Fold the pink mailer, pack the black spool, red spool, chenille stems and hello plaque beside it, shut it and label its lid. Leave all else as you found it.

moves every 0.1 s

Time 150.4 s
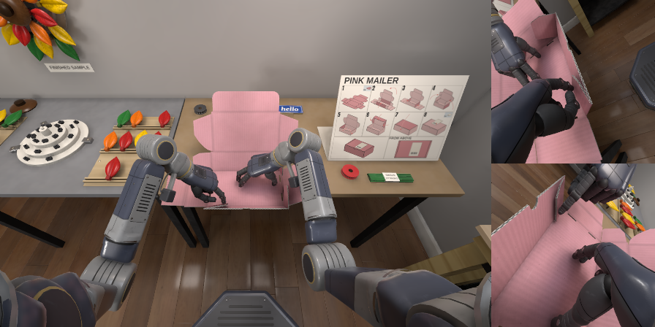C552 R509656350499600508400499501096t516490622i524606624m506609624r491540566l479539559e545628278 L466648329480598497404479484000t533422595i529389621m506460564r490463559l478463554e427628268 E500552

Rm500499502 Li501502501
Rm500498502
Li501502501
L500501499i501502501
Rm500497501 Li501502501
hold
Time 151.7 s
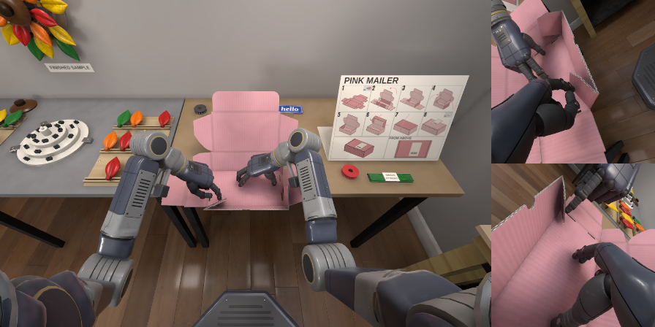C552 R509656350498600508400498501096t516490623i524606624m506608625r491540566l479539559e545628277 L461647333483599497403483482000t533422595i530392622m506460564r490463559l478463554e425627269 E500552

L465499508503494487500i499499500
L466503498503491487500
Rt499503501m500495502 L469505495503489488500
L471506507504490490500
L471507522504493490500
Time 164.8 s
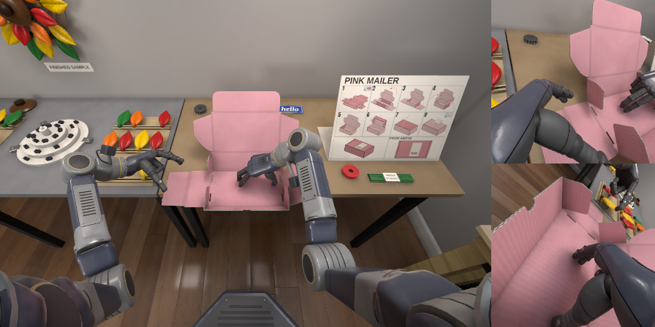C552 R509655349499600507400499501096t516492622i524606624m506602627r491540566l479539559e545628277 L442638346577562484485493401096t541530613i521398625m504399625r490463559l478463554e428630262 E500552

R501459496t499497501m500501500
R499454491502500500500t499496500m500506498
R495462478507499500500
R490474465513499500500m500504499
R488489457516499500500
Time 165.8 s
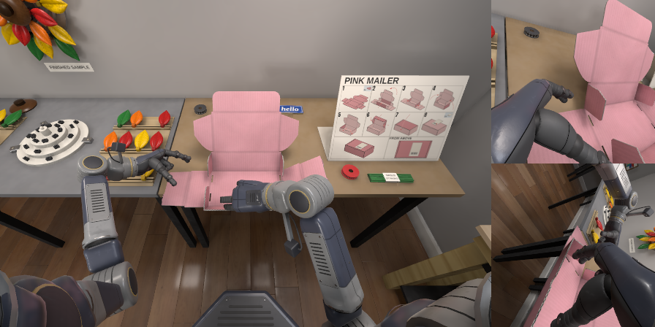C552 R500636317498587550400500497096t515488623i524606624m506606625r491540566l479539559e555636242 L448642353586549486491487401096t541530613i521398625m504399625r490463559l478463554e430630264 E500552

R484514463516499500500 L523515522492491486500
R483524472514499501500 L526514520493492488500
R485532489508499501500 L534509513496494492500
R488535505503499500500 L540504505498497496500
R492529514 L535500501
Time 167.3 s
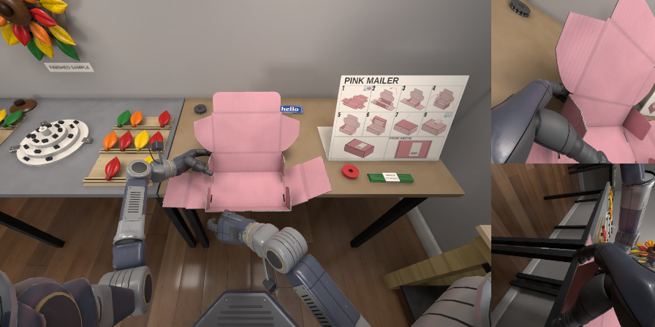C552 R490654312497575566400500495096t515488623i524606624m506606625r491540566l479539559e566632225 L471647362595531493500477403096t541530613i521396624m504399625r490463559l478463554e437632264 E500552

Li499501501
hold
hold
hold
hold
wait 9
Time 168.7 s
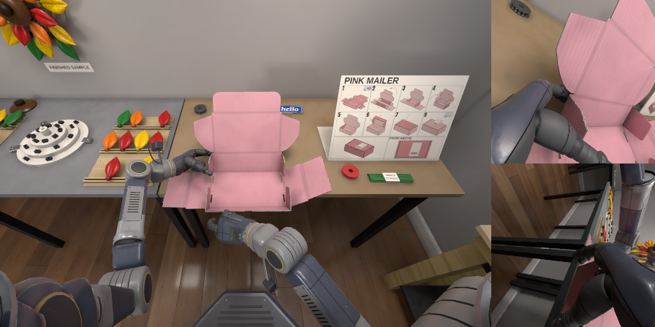C552 R490654312497575566400500495096t515488623i524606624m506606625r491540566l479539559e566632225 L471647362595531493500478403096t541530613i521397625m504399625r490463559l478463554e437632264 E500552

R504490516496500500500 L503496496502500500500
R507482531491499500500 L506492493504499500500
R505483530489499500500 L505492496
R502490523489500500500 L502493499i501500500
R501493520489501499500 L500493500i502500500
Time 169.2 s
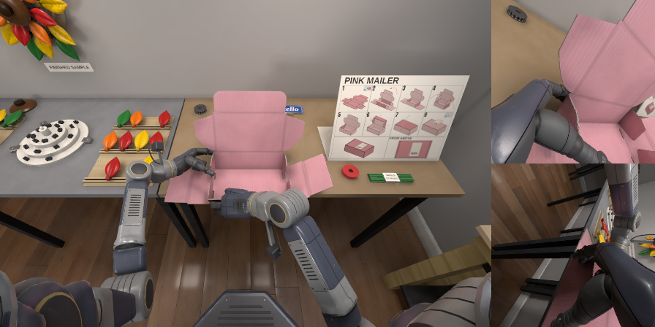C552 R492648324497585552400500494096t515488623i524606624m507607625r491540566l479539559e555635241 L472644361595531495501481402096t541530613i521396625m504399625r490463559l478463554e438633261 E500552

R500494520489501499500 L500494500
R500494521489501500500 L500495501i501503501
R500495520490500500500 L501496503500501500500i499507502
R500497516 L501498506i498507502
R500498513499501500500m498499500 L501499509i497508502m500501500
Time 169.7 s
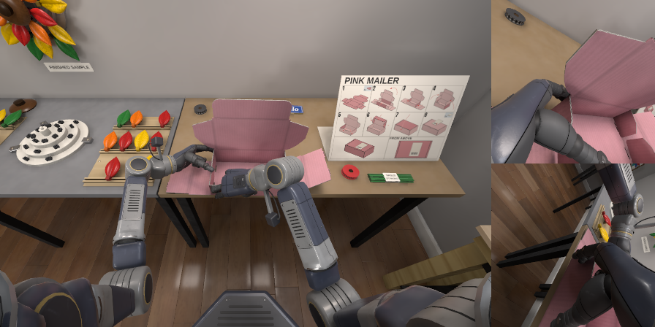C552 R491646334498592538400500494096t515488623i524606624m507607625r491540566l479539559e547634258 L472642363595531494500481402096t541530613i521400626m504398625r490463559l478463554e437632263 E500552

R500499511 L500499510i497507502
R501499510 L500499509501500500500i497505501
R501499506 L501503504507500500500i499499500
L501507498513500500500i501491497
L500509496516500500500i504488497
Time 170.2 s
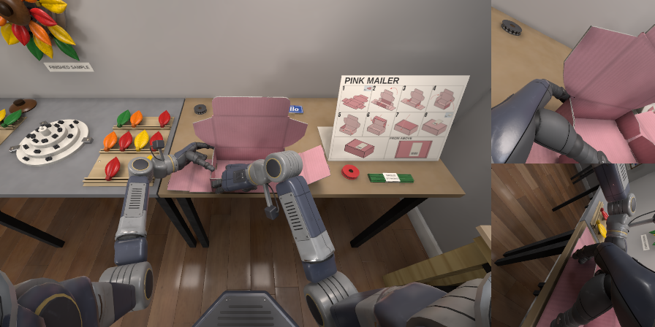C552 R491646337498592538400500494096t515488623i524606624m507606625r491540566l479539559e546633261 L472644366595531498500494400096t541530613i519399626m504399625r490463559l478463554e437631265 E500552

L501510496517500499500i506490497
L501509499516499499500i507493497
Rm498501500 L501509500514499500500
L500507500510500501500t495503499i500502501
Rm500501500 L501506498506501501500t489504500i497502501
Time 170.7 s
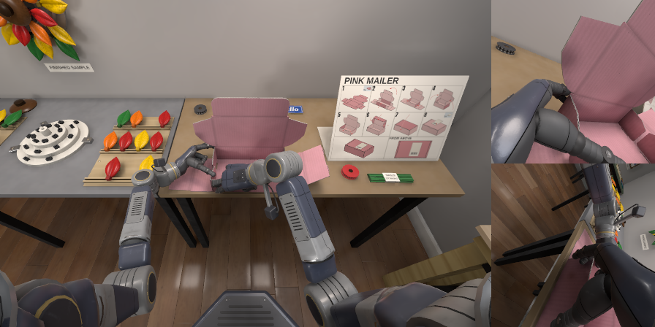C552 R491646338498592539400500495096t515488623i524606624m504606625r491540566l479539559e546633262 L472647368595531506501517401096t553528610i525393624m504399625r490463559l478463554e439632264 E500552

Rm502500500 Lt483506500i498501500
L502505497502500500500t478506501
Lt477506501i500501500
Lt479505502
Lt483505502i499502501
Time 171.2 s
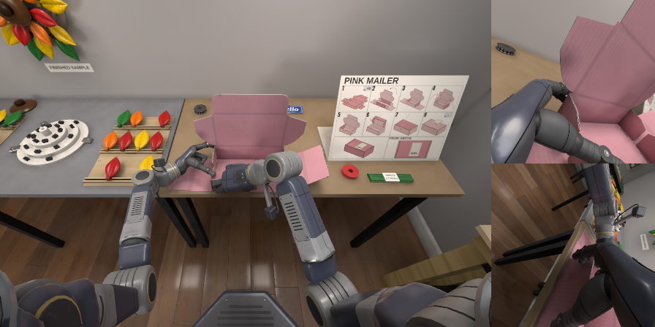C552 R491646338498592539400500495096t515488623i524606624m506607625r491540566l479539559e546633262 L472647368595530506501517401096t551528611i523394624m504399625r490463559l478463554e439632264 E500552

L502506497503501501500t484504502
R506496496499500500500t500514501i500487501m500491500 Lt482504502i499502500
R517489490498501501500t500518501i500483501m500488500
R530483489496502502500t500516501i500485501m500488500
R541479494492502503500t500514500i500487500m500488500 Lt482505501
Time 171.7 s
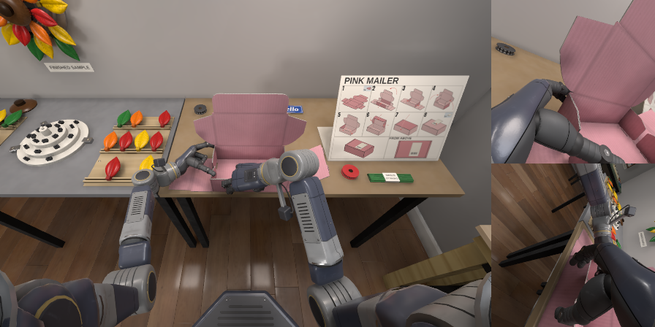C552 R501641334497594534400498496072t515505624i524589625m506594625r491540566l479539559e547634261 L472647368595530506501517401096t551527612i522396624m504399625r490463559l478463554e439632265 E500552

R549479499490504504500t500514500i500487500m500488500e498496515
R552481501490505504500t500512500i500488500m500488500 Lt483505502
R552486499491506504500t500503500i500495500m500488500 Lt485504502
R554490498493507504500t500502500i500497500m500495500 L502505496t485503503
R553494497494508504500t500502500m500495500 Lt483503502
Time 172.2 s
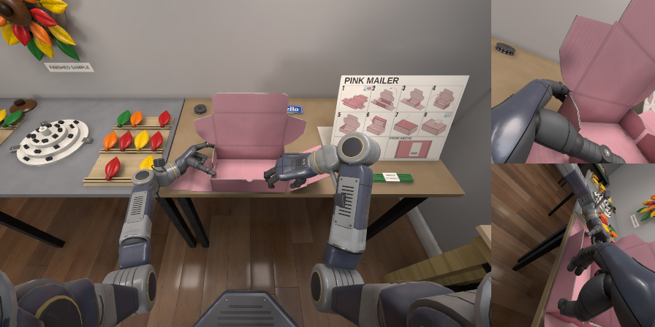C552 R529633334492598520401490509046t515516624i524576625m506578625r491540566l479539559e548632267 L472647368595530506501517401096t552526612i522395624m504399625r490463559l478463554e439632264 E500552

R550498496495508504500t500503500i499497500m500499500r499500499
R548500497496508504500t500499500i500499500r499500500e520500502 Lt481504502
R549500497497509504500t500506500i499497500m500497500r500500499e533500498 Lt483504502
R552501497496510504500t499500500i500501500m500499500r501500500e536499496 Lt485504502
R553505500496510505500t500509499i500496499m500496499r500500499l500500499e531497498
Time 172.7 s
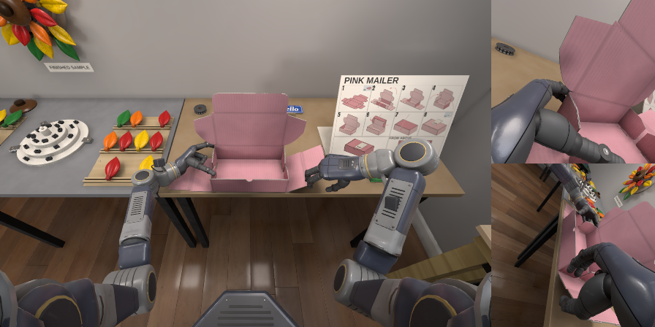C552 R556634333486598514405483526039t515520624i523574625m506575625r491540566l479539559e561632268 L472647368595530506501517401096t552526612i522395624m504399625r490463559l478463554e439632264 E500552

R553509503497510506500t500498500i500502500m500499500r500500501l501500500e526495501
R552513506497510507500m500500501
R547516512498510508500m500501501l500500501
R530517523498508506500m500501500
R512515532499505503500
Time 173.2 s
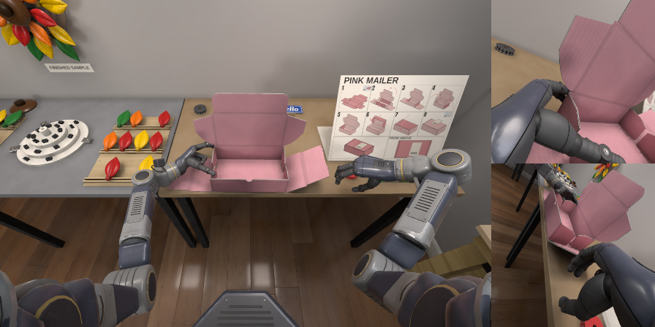C552 R578641339476596512413473542041t515519624i523575625m506575626r490540567l479539560e572628271 L471647368595530506501517401096t552526611i522395624m504399625r490463559l478463554e439632264 E500552

R498511530r500500499
R492507522500501500500
R493503512
hold
hold
hold
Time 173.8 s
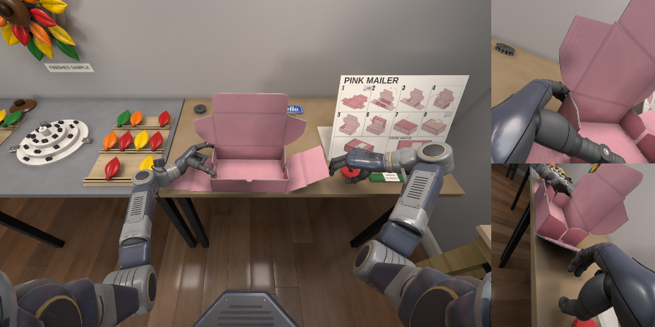C552 R577645349475596512414472544042t515519624i523575625m506575625r490540566l478539560e573626276 L472647368595530506501517401096t552526611i522395624m504399625r490463559l478463554e439632264 E500552

R499499499 L501505495
L501505493
hold
hold
hold
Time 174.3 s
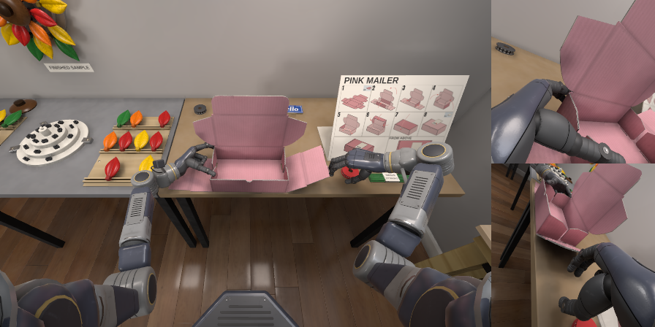C552 R576644349475596512414472544042t515519624i523575625m506575625r490540566l478539560e573626276 L472647367595530506501517401096t553524612i522395624m504399625r490463559l478463554e439632263 E500552

Lt485509500i501492497m500496500
Lt485508500i501487494
Lt484508500i501487494
Lt480507501i500495498
Li500503502
